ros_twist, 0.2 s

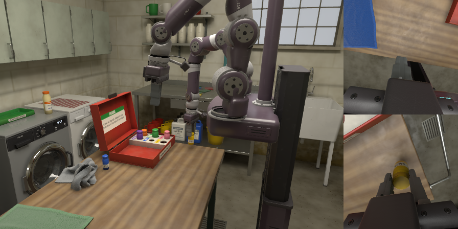R 311 -309 93, 1 0 -100, -26 -97 0, 33. L 297 262 418, 10 1 -100, 0 -100 -1, 0. Base. Camera -22 1025 623, 31 -91 -29, -95 -32 1

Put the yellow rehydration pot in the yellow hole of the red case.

right_twist: {linear: {x: 0.057, y: 0.026, z: 0.179}, angular: {x: 0.02, y: 0.00, z: 0.04}}
right_gripper: {position: 0.028}
left_twist: {linear: {x: -0.002, y: 0.000, z: 0.001}, angular: {x: 0.00, y: 0.00, z: 0.00}}
left_gripper: {position: 0.000}
cmd_vel: {linear: {x: 0.000, y: 0.000}, angular: {z: 0.00}}
